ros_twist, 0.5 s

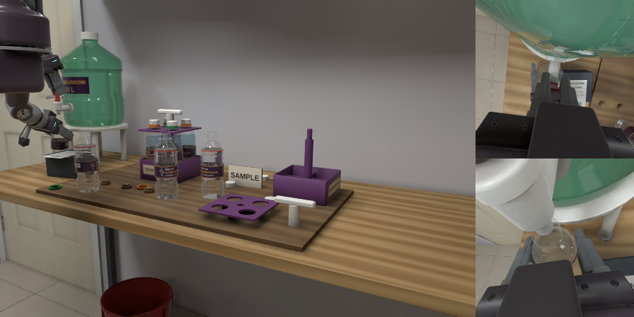R 643 144 123, 86 0 -51, -7 -99 -13, 58. L 629 131 280, 35 -11 -93, -30 -96 1, 17. Base. Camera -576 -764 315, 96 20 -20, 20 -98 0

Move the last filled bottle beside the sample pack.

right_twist: {linear: {x: 0.000, y: 0.000, z: 0.000}, angular: {x: 0.00, y: 0.00, z: 0.00}}
right_gripper: {position: 0.055}
left_twist: {linear: {x: 0.004, y: -0.001, z: 0.003}, angular: {x: -0.01, y: -0.02, z: 0.00}}
left_gripper: {position: 0.032}
cmd_vel: {linear: {x: 0.000, y: 0.000}, angular: {z: 0.000}}
